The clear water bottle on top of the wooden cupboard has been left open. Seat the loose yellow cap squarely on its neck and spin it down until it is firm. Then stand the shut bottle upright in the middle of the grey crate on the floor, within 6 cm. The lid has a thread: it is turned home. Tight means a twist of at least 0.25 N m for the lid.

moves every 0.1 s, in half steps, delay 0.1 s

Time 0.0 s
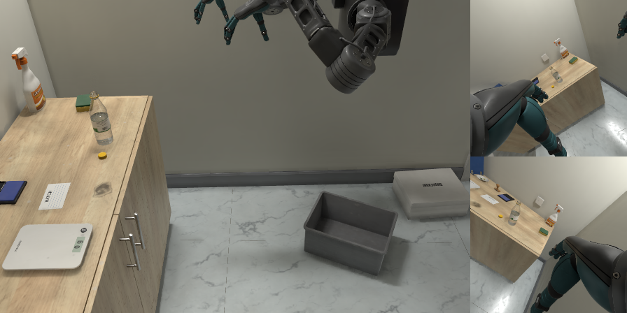C538 R477667683500600501400500501096t515488623i521606624m504606625r487607622e539672747 L509646587500600500600500500096t515512623i521394624m504394625r487393622e574641517

hold
B504500501
B513500503
B526500505
B539500507
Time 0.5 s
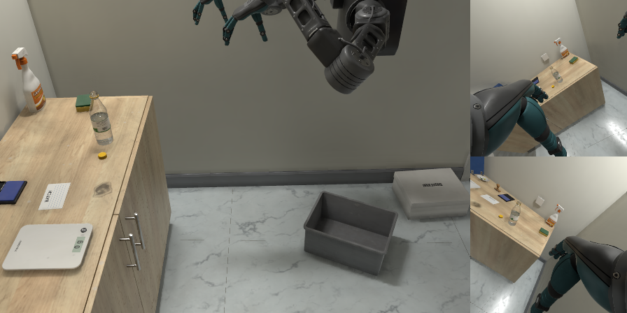C538 R473667682500600501400500500096t515488623i521606624m504606625r487607622e533672746 L505646586500600500600500501096t515512623i521394624m504394625r487393622e570641517

B551500510
B559499512
B565498513
B567498513
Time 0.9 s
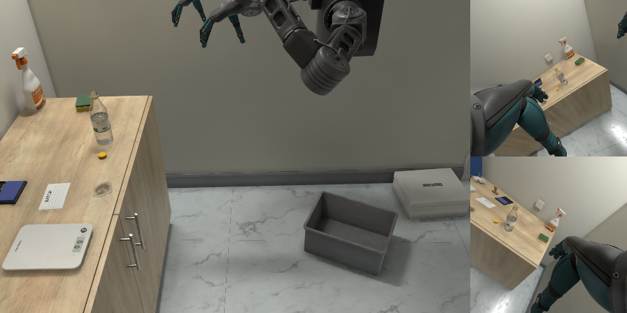C538 R449667678500600501400500497096t515488623i521606624m504606625r487607622e508672744 L484646583500600500600500504096t515512623i521394624m504394625r487393622e552641516

B567498513
B563497512
B557497511
B548497509
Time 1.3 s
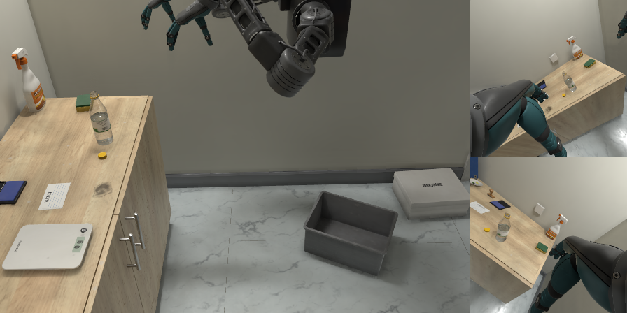C538 R421667673500600501400500493096t515488623i521606624m504606625r487607622e478672741 L460646579500600500600500508096t515512623i521394624m504394625r487393622e530641515

B537497507
B524498505
B511499503
hold
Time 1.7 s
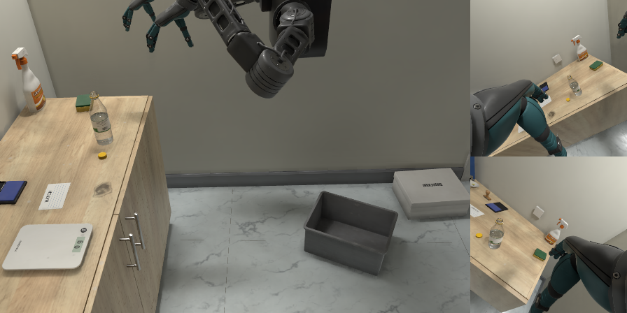C538 R409667671500600501400500492096t515488623i521606624m504606625r487607622e466672740 L449646577500600500600500509096t515512623i521394624m504394625r487393622e521641514

hold
hold
hold
hold
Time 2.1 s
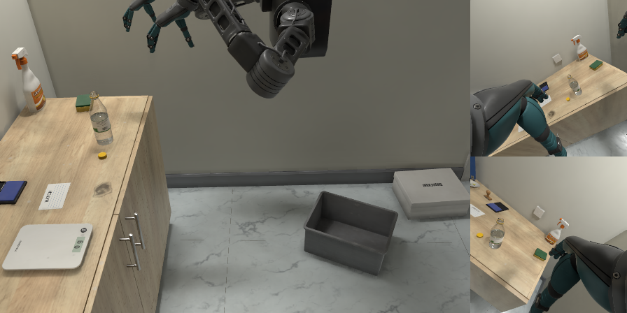C538 R410667671500600501400500492096t515488623i521606624m504606625r487607622e466672740 L450646577500600500600500509096t515512623i521394624m504394625r487393622e522641514

hold
hold
R500506500e500506500 L500506500e500506500
R500518500e500518500 L500518500e500518500
R500534500e500534500 L500534500e500534500
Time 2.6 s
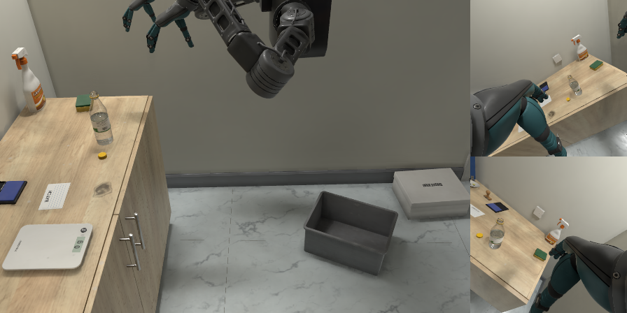C538 R410668671500600501400500492096t515488623i521606624m504606625r487607622e466673740 L450647577500600500600500509096t515512623i521394624m504394625r487393622e522642514

R500546500e500544500 L500546500e500544500
R500556500e503552502 L500556500e504548498
R500554500e503550502 L500554500e505546498
R500548500e502546501 L500548500e503544499
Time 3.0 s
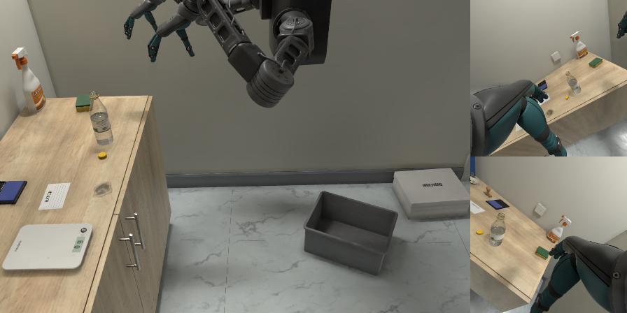C538 R410676671500600501400500492096t515488623i521606624m504606625r487607622e466680740 L450655577500600500600500509096t515512623i521394624m504394625r487393622e522649514

R500542500e500544500 L500542500e500544500
R500542500e500542500 L500542500e500544500
R500540500e500540500 L500540500e500542500
R500540500e500540500 L500540500e500540500
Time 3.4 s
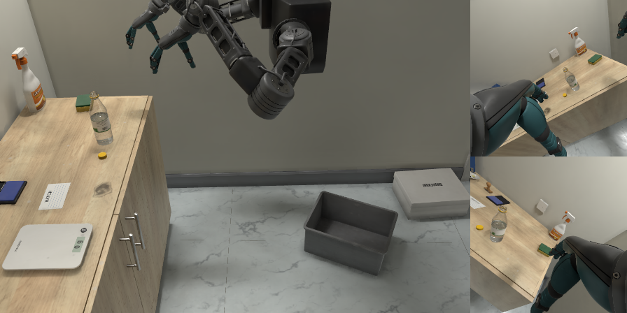C538 R410687671500600501400500492096t515488623i521606624m504606625r487607622e466692740 L450666577500600500600500509096t515512623i521394624m504394625r487393622e522660514

R500538500e500540500 L500538500e500540500
R500540500e500540500 L500540500e500540500
R500538500e500540500 L500538500e500540500
R500538500e500540500 L500538500e500540500
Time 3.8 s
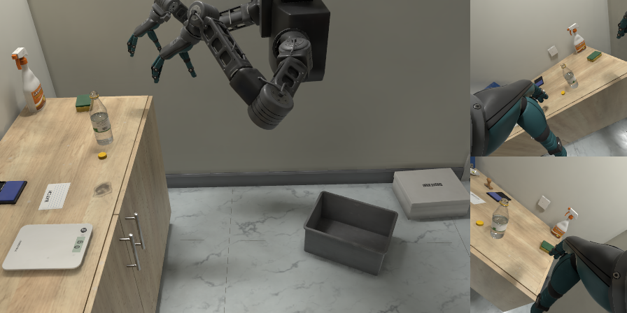C538 R410695671500600501400500492096t515488623i521606624m504606625r487607622e466700740 L450674577500600500600500509096t515512623i521394624m504394625r487393622e522668514

R500534500e498536499 L500534500e497538501
R500526500e497532498 L500526500e495536502
L500512500
hold
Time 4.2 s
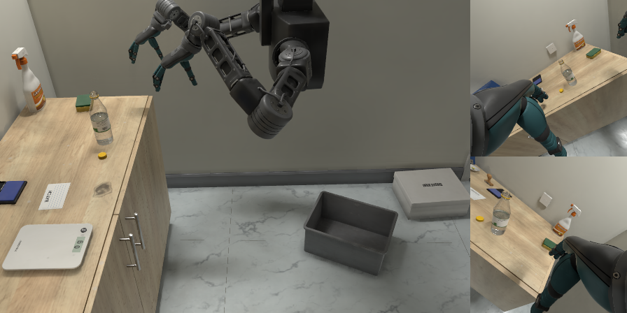C538 R410701671500600501400500492096t515488623i521606624m504606625r487607622e466705740 L450680577500600500600500509096t515512623i521394624m504394625r487393622e522674514

hold
hold
hold
R500502500
Lr500502500
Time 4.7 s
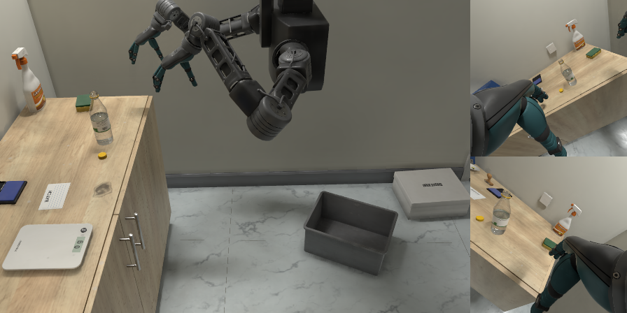C538 R410701671500600501400500492096t515488623i521606624m504606625r487607622e466706740 L450680577500600500600500509096t515512623i521394624m504394625r487393622e522675514

Li501500500m501500500r500520501
Li502500500r501551487
Li502500500m502500500r502562457
Lr502542447
Lr502515463
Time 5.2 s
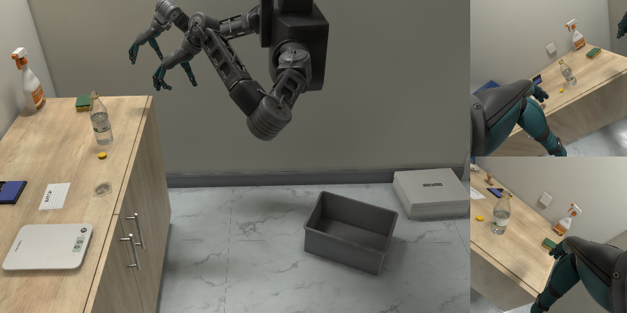C538 R410701671500600501400500492096t515488623i521606624m504606625r487607622e466706740 L450680577500600500600500509096t515512623i523395624m506394625r489455594e522675514

Lr501501487
Lr500500495
R498500499t500505501i500495501m500495500r500495500 L497502501t500495501i501508501m500506500r500499496
R492504493493502501500 L481510501t500488501i501515501m500512500
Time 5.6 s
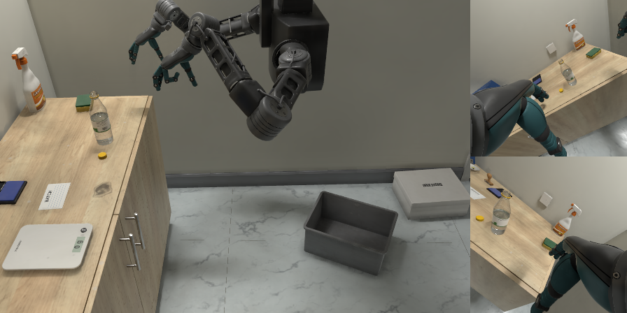C538 R410701671500600501400500492096t515488623i521606624m504606625r487607622e466706740 L450680577500600500600500509096t515512623i523394624m506394625r490460569e522675514

R483510486483502502500t500505501i500495501m500495500r500495500 L462520502t500487501i500514501m500512500
R472516480474504501500t500504501m500499500r500497500 L439532502500498500500t500487500i500511500m500512500
R465520473467506502500t500509502i500495501m500499500 L421540501t500488500i500511500m500512500
R459524467462506502500t500501500i500499500m500498500 L411544503t500487500i500511500m500512500
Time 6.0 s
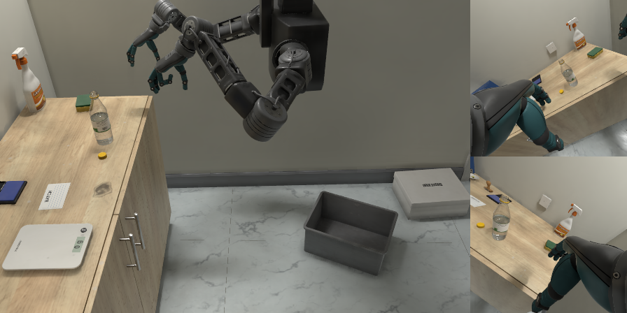C538 R406703667499599488400499494090t515495625i521599626m504601625r488600622e468710738 L441685578500600500599500510070t515496624i524412626m506409625r490460566e515678517

R460524466461506503500t500498499 L411546503500498500500t500494500i500499500
R460526466461508503500i500502499m500499500 L411548503t500491500i500503500r500500499
R461526467461508503500 L411550503t500497500i500504500m500504500r500501500
R461526467461506503500t500499500 L413552504499498502500t500497500i500504500e459518527
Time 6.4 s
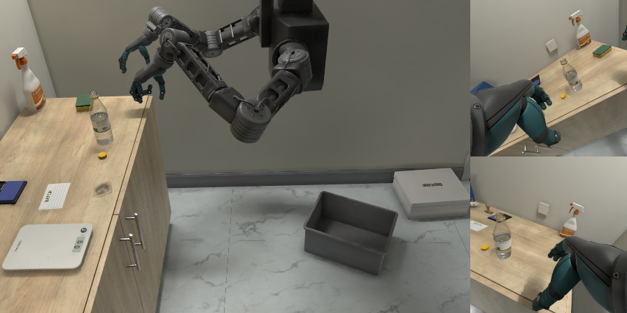C538 R398708659497592462400496500089t515495624i521599625m504599625r488600622e471718735 L423694578501600500599499511051t515485624i524419626m506419625r490460566e505682522

R462526465461506503500 L414552502t500496499i500502499m500503499r500500501e461516528
R463526463461508503500 L416552503501498503500t501484497i499507498m500508498r500499498e459514532
R463528463461508503500 L416554503501498503500t500501500i500501500m500501500r500499500
R464528461461508503500 L418558502
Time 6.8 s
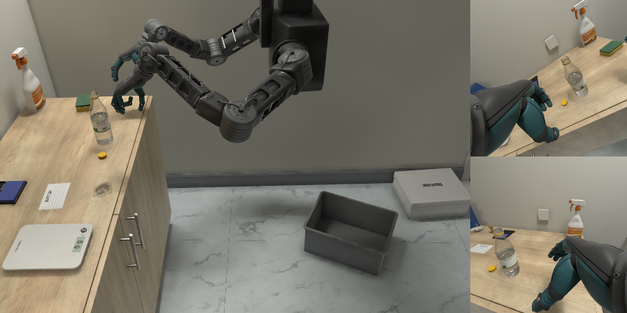C538 R391712652494581441400495504090t515494624i521599625m504599625r488600622e474724732 L407703578501600500599499512040t515479623i524424625m506424624r490460566e499685527

R467528461461506503500 L420562503499498502500
R467528461461506503500 L423566502
R468530459461508503500e516520479 L427568503499498502500t500501500m500499500
R472528456461508503500e511514485 L433574501
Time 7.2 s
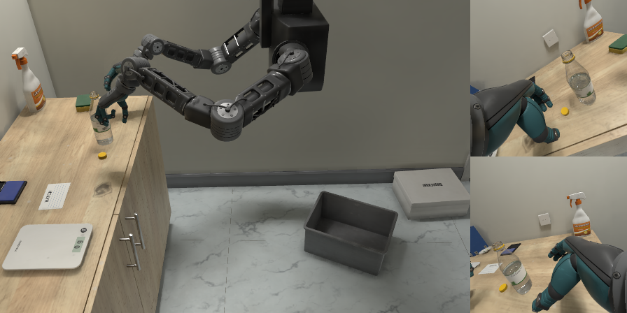C538 R383718642489559420401496510090t515494624i521599625m504599625r488600622e479732724 L389718578501600500599499513046t515484624i524423625m506423625r490459566e489690538

R472528456461508503500e508510486 L439580502502498501500
R476530454461506503500e506510481 L448588503502496501500
R479530451462506502500e504506477 L458586501
R485526457467506502500e504504477 L472580500
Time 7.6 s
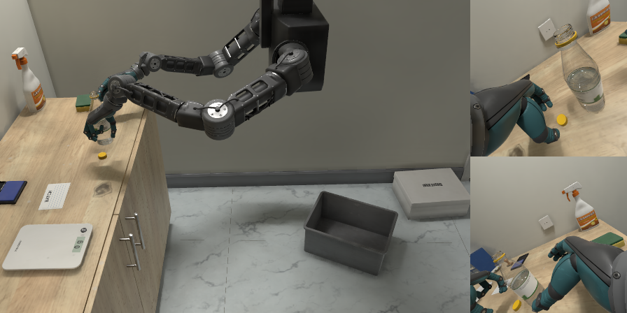C538 R377723632484535408401498516090t515494624i521599625m504599625r488600622e480734721 L377734579501600500599499515046t515484624i524423625m506423625r490459566e483695546

R488520464473506503500e503506474 L484568500
R493514475481504501500 L494550499
R495510484488504500500 L497532501
L500514500
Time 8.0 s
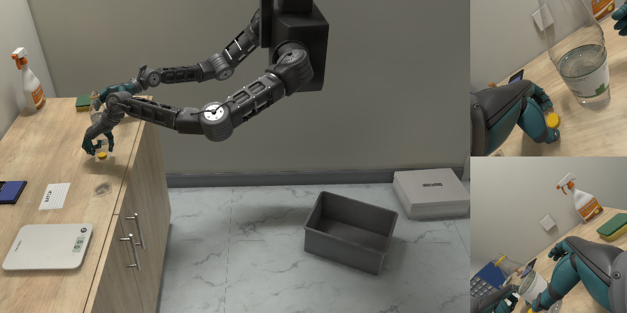C538 R375726625481519404402500519090t515494624i521599625m504599625r488600622e481735717 L374747578500600500599499515046t515484624i524423625m506423625r490459566e483699549

L500506500
hold
hold
L500500500
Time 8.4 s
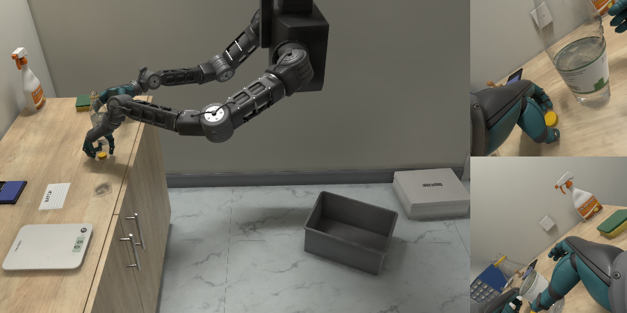C538 R374726625480518404402500520090t515494624i521599625m504599625r488600622e481735716 L374748579500600500599500516046t515484624i524423625m506423625r490459566e483700549

R501500498 L501504498
L501510498
L501512498
L501512498
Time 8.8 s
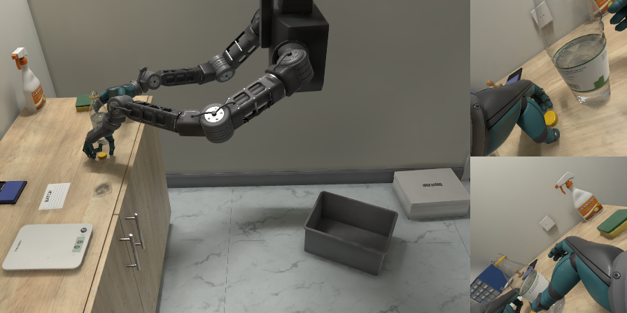C538 R375726624480518404402500520090t515494624i521599625m504599625r488600622e482735716 L374749578500600500599500516046t515484624i524423625m506423625r490459566e483700549

L500500500
hold
hold
hold
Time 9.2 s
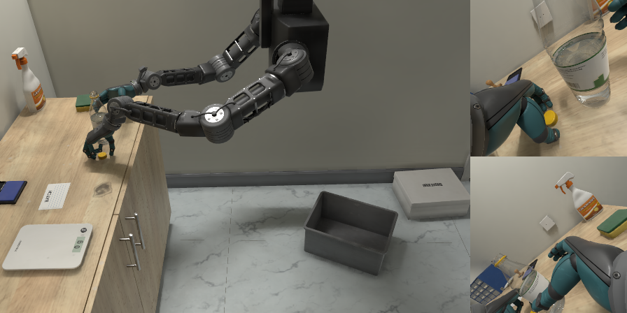C538 R375726624480518404402500520090t515494624i521599625m504599625r488600622e482735716 L374749578500600500599500516046t515484624i524423625m506423625r490459566e483700549

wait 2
R497500485 L501500498t500498500i500502500m500502500
R496502466 Lt500488500i500512500m500511500
R491504442 Lm500511500
R488508431 Lt500493500i500504500m500507500
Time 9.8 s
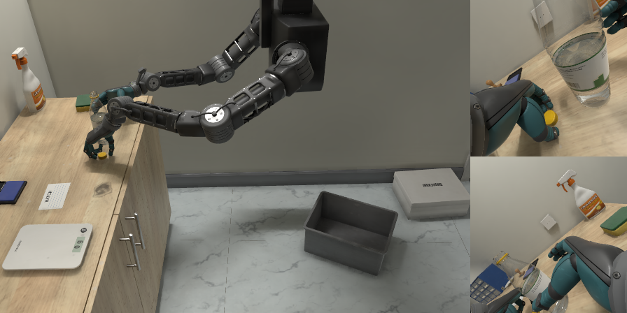C538 R374727620480518404402500520090t515494624i521599625m504599625r488600622e481735713 L374749578500600500599500516034t515478624i524429626m506429625r490459566e483700548

R489508434e483476449 Lt500494499i499504499m500503499r500500499
R491506447t500505500i500494500m500495500r500495500e481474464 Lt501483495i499508497m500507497r500500497
R493506464e485478478 Lt502475491i498513496m500511495
R495504476t500505500i500495500m500495500r500495500e490484485 Lt502481494i499509497m500509496r500500497
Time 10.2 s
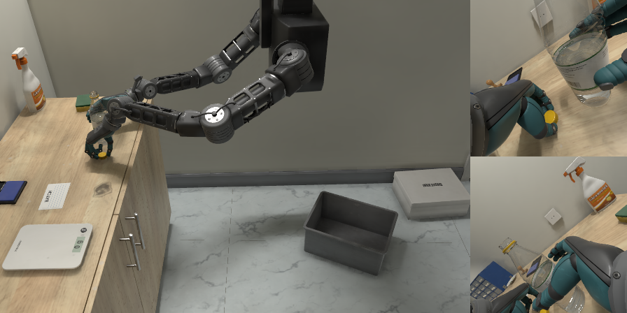C538 R372728607480518404402500520082t515498624i521594625m504596625r488596622e477729702 L374749578500600500599500516024t515472624i524434625m506433625r490459564e483700548

R498502487t500503500i500497500m500499500r500497500e495492493 Lt502481494i499511497m500511496r500500497
Rt500511501i500493501m500496500e499498497
Rt500504500i500498500m500498500 Lt502480493r500500497
Rt500499500i500502500 Lt502479493i498511497
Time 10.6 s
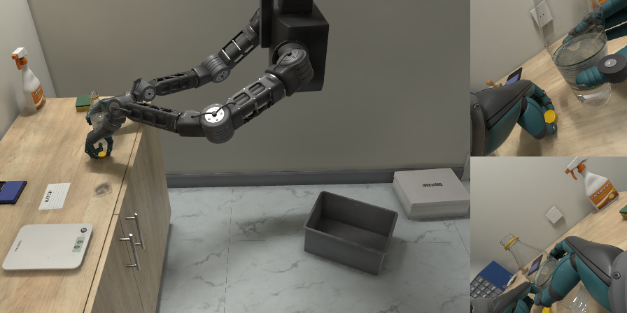C538 R371728605480518404402500520071t515505625i521589626m504593625r488593622e476728701 L374749578500600500599500516023t515472624i524434625m507433624r490459561e483700548

Lt502478493m499511496r500499497
Li498512497m499512496r500499497
Rt500505500i500494500m500494500r500494500 L500498500500498500500t503477492
R497500501t500510500i500488500m500488500r500488500 L500484500r500499498
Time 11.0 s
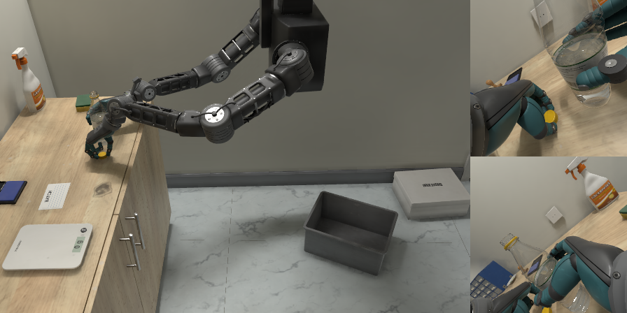C538 R371728605480518404402500520073t515503625i521591625m504591625r488592622e476728701 L374749578500600500599500516023t515472624i524434625m506433625r490458557e483700548

R496500500t500510500i500488500m500488500r500488500 L500466500500494500500
Rt500510500i500488500m500488500r500488500 L500444500500482500500
R499500497t500503500i500498500m500499500r500499500 L499430502500470500500
Rt501517498i500494499m500498499r500499500 L501422503498464499500t502478493
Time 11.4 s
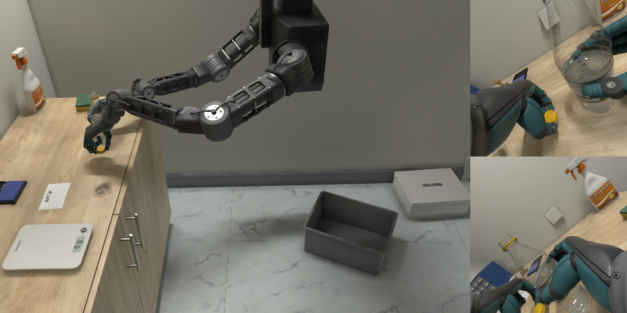C538 R371728605480518404402500520058t515508625i521580626m504580626r488581622e476727701 L374741578500600501597500524023t516472624i524434625m506433625r490457556e483698548

Rt502531495i500489498m500496498r500497499 L501422503498462499500
Rt501533494i499485498m500493498 L501420503500462500500
Rt501533493i499480497m500488498 L502422505500464500500t502479493m500511496e478458522
L502422508498464499500t502480494i498511497m500510497
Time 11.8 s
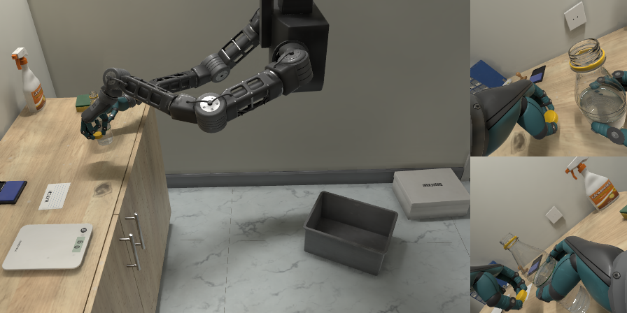C538 R371728605480518404402500520054t516512624i521581625m504581625r487582621e476727701 L375723579500600501586500552023t515472624i524434625m506433625r490457556e478690553

Ri500480497 L501422510498462499500i498510497
L503422511498462499500t502481494
L506422515500462500500
L507424520500464500500t502482494m500509496
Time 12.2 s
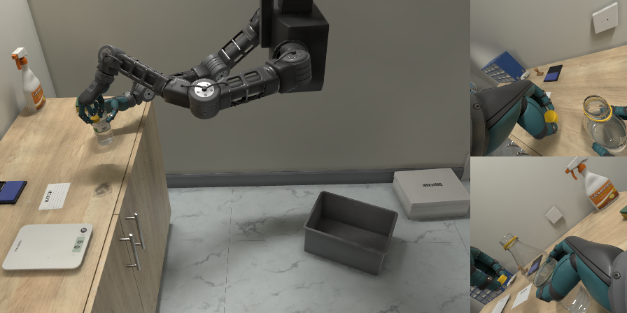C538 R371728605480518404402500520054t516511625i521580625m504580625r487581621e476727701 L376707581500600500569500573023t515472624i524434625m506433625r490457556e473681561

L509428526498464499500t502481494m500510496
R509496500e501504507 L512434536498462499500
R519490499e507512511 L517442547498462499500t502479493i498511497
R537490496e520526514 L522462558500462500500t502478493m499511496
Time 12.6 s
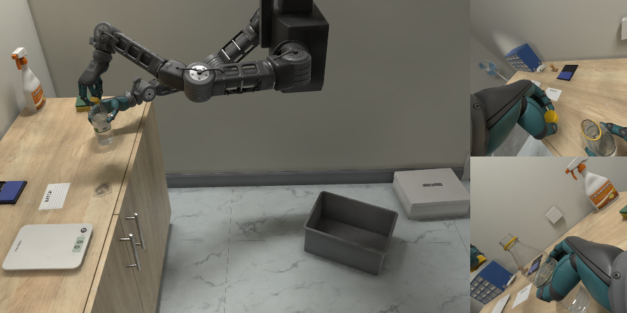C538 R373728605480518404402500520054t515512625i521580625m504581625r487581621e477728702 L378694588500600500547500588023t516472624i524434625m506433625r490457556e469673573

R549492495e527534513 L525484565500464500500
R549500495 L523504561498468499500m500511496
R538502498 L517512551498474499500e497484549
R523506497 L511514534500482500500e499482527
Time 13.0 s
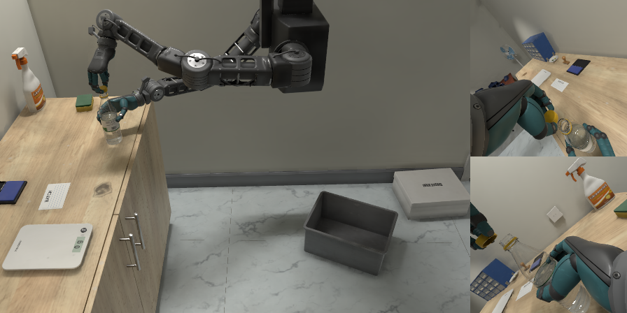C538 R382728605480518404402500521054t515511625i521580625m504581625r487581621e483735704 L382693601500600500526500597023t516472624i524434625m506433625r490457556e467669585

R511506497 L505508519500488500500e501484514
R505504496e503504502 L502506508e501492507
R503504499e499506502
Re499506502 Lt502479494m499510496
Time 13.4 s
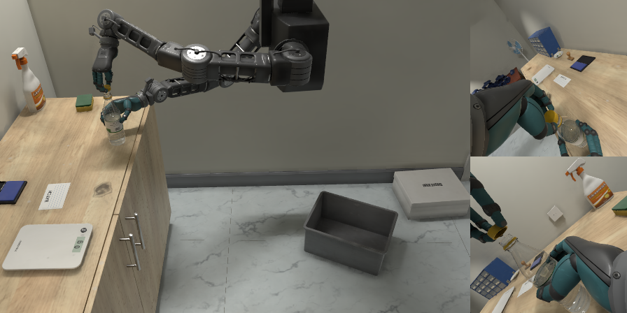C538 R383729604480517404402500521054t515511625i521580625m504581625r487581621e484736704 L383694603500600500521500598023t516472624i524434625m506433625r490457556e467667587

hold
hold
L500504496
L501506494t501481494i498510497
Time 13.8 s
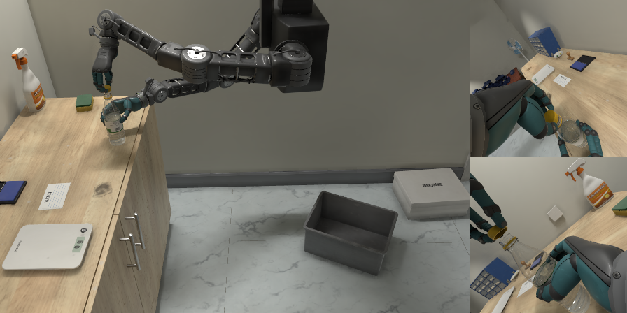C538 R383729604480518404402500521054t515512625i521580625m504581625r487581621e484736704 L383694603500600500521500598023t516472624i524434625m505434625r490457556e467667587

L501510494m501509497
R500502500 L501510498t501482494i499510497
L500512500
L500512500
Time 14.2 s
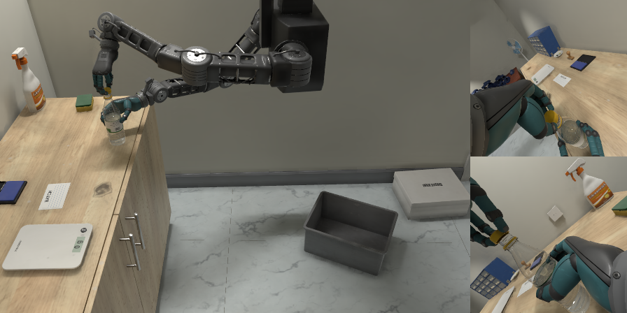C538 R383729604480518404402500521054t516511625i521580625m504581625r487581621e484736704 L383696602500600500521500598024t515473624i524435625m507433625r490457556e467669586

L500512500t502480494m499510496
L500510500
L500512500
L502512501
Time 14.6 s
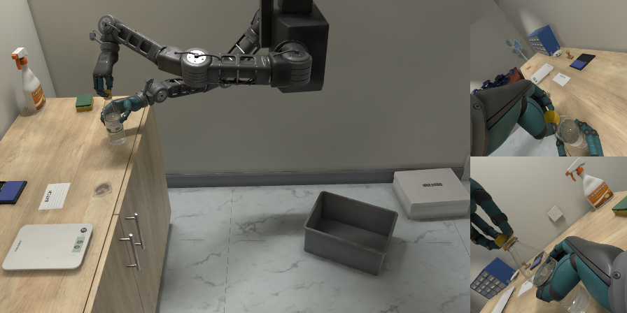C538 R383729604480518404402500521054t515511625i521580625m504580625r487581621e484736704 L383698602500600500521500598023t515473624i524435625m506434625r490457556e467670585

Rt500533493r501495500 L502516501t502478493i498511497
R502500501 L502500501t502477493
Lm500510497
Lm500510496
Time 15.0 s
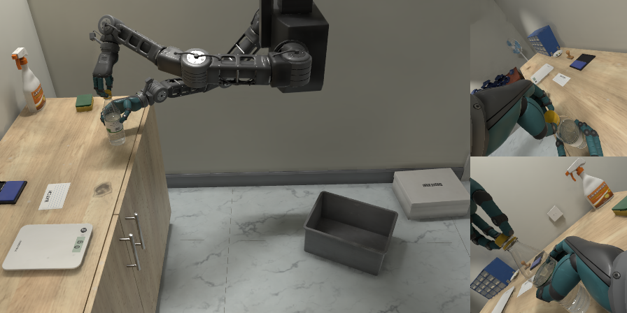C538 R383729604480518404402500521054t515511625i521580625m504580625r488581622e484736704 L383698602500600500521500598023t515472624i524435625m506434625r490457556e467670586

hold
hold
hold
L503502499500530500500t502479493m500510497
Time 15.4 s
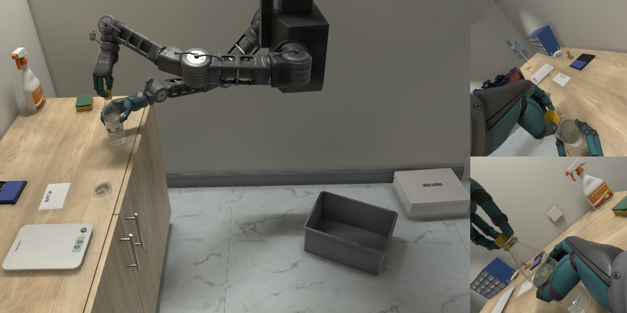C538 R383728604480518404402500521054t515511625i521580625m504580625r488581622e484736704 L383698602500600500521500598023t515472624i524435625m506434624r490457556e467670586

L502504501500562500500
L502504497500590500500t502480494i498510497m500509497
L501504498503604499500e526520389
L501504498503612499500t501481494
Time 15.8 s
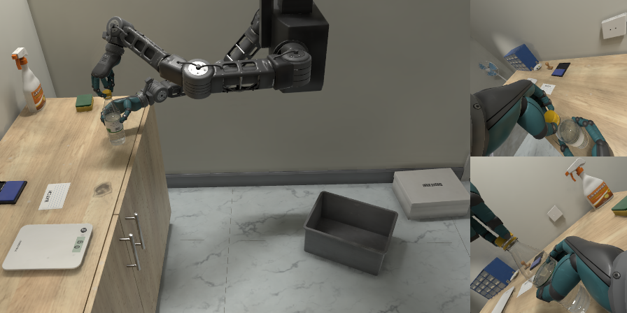C538 R383728604480518404402500521054t515511625i521580625m504580625r488581622e484736704 L383698602500600499562501578023t516473624i524435625m506434625r490457556e469673572

L503504499501614498500i499509497m500508497
L502504501500614500500
L500504500503614499500t500480494i499510497
L501504498503610499500t501479493i498511497m500509497e522518462
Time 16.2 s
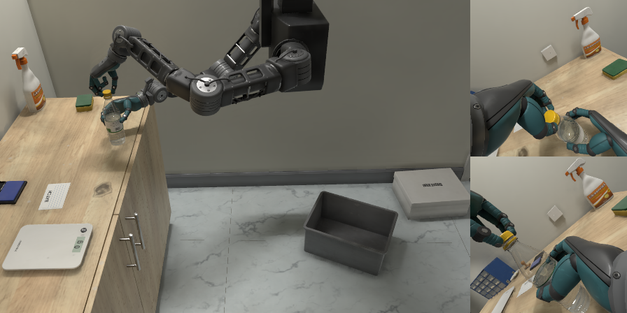C538 R383728604480518404402500521054t515511625i521580625m504580625r488581622e484736704 L383698602501600499600499501023t516473624i524435625m506434625r490457556e477679551

L501504498503606499500t501477493m500510497
L500504500500604500500
L497504501500604500500
L498504499503598499500
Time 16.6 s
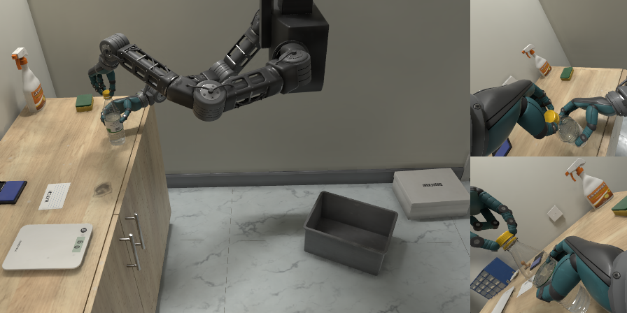C538 R383728604480518404402500521054t515511625i521580625m504580625r488581622e484737704 L383698602500600499575499433023t516472624i523434625m506434625r490457556e477681552

L498504499503590499500t500479493m500509496
L500504500501582498500t500480494i499510497m500508497
L501504503500564500500
L501504503500544500500
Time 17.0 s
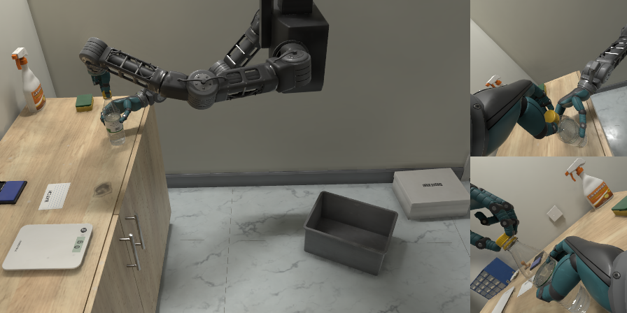C538 R383728604480518404402500521054t515511625i521580625m504580625r488581622e484737704 L383698602500600501528501404023t516473624i524435625m506434625r490457556e471676566

L500504500498530499500
L500504500498524499500
L500504500498524499500t500483495i498509498m500507498
L503504499498518499500t500492498i499504499m500503499
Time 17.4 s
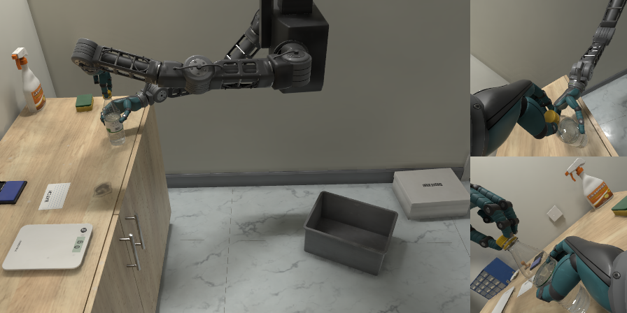C538 R383728604480518404402500521054t515512625i521580625m504580625r488581622e484736704 L383699602500600501509501400023t516473624i524434625m506434625r490457556e468667579

L505502503t500501500i500499500m500499500
L500502500498494499500t500503500i500498500m500498500e500516472
L498502499498484499500t500504500i500496500m500496500
L501502498500476500500t499507500i500492500m500492500r500501503
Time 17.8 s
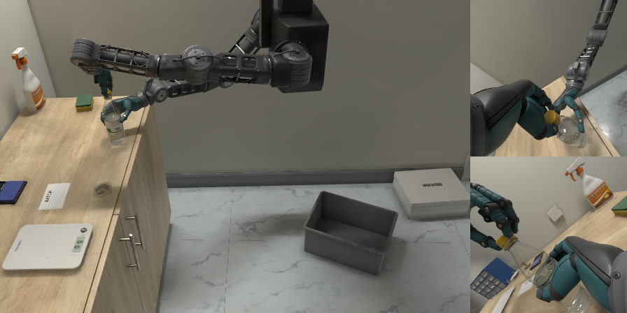C538 R383728604480518404402500521054t515511625i521580625m504580625r488581622e484736704 L383699602500600500510500401029t516476624i524432625m506431625r490457556e468668577

L502500501500474500500m500494500r500502506
L502500501500474500500t499503500i500496500r500503507
R500500500 L499500502502476501500r500501506
L501500498502458501500r500500504
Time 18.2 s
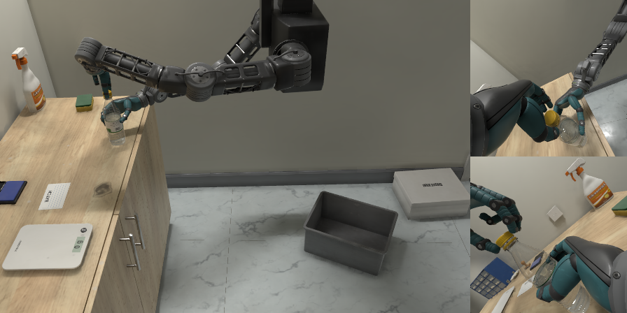C538 R383728604480518404402500520054t515511625i521580625m504580625r488581622e484736704 L383699602500600500528500404041t515481624i524425625m506426625r490460563e471675566

L501498498500432500500e532532424
L503500499500412500500r500500502
L502500501502404501500
L501500503502400501500e523498456
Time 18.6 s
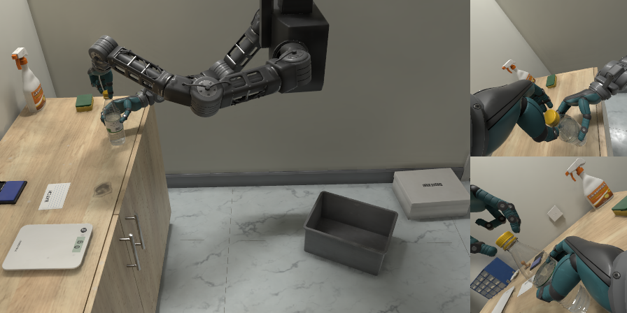C538 R383728604480518404402500521054t515511625i521580625m504580625r488581622e484736704 L383699602500600499575499433040t515481624i524425625m506426625r490460566e477680552

L501500503502396501500
L499500502502392501500
L499498502502390501500
L499500502500388500500
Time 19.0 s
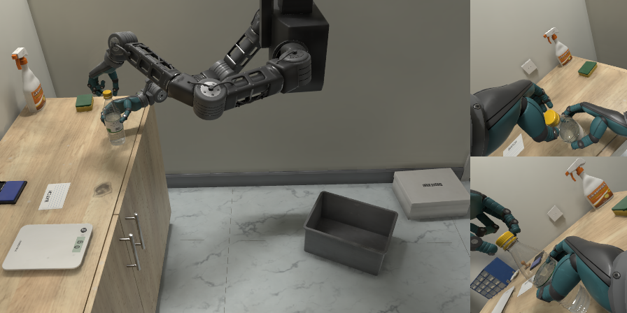C538 R383728604480518404402500521054t515511625i521580625m504580625r488581622e484736704 L383699602500600500600500502040t515481624i524425625m506426625r490460566e478678551

L499498502500388500500e468472565
L499500502498386499500
L500498500498386499500
L501500503498388499500
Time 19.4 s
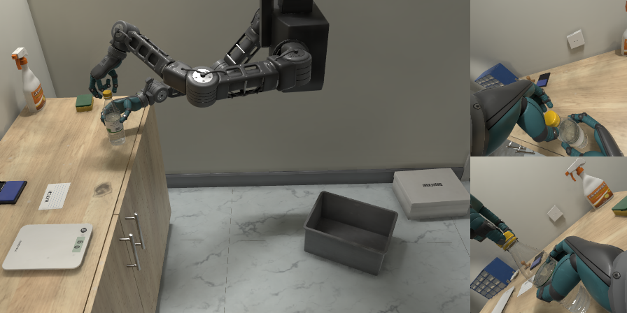C538 R383728604480518404402500521054t515511625i521580625m504580625r488581622e484736704 L383699602500600501569500572040t515481624i524425625m506426625r490460566e471673566

L502498501498404499500
L502500501498426499500
Rt502533493i499482497m501490498r499496499 L503502499498456499500
hold
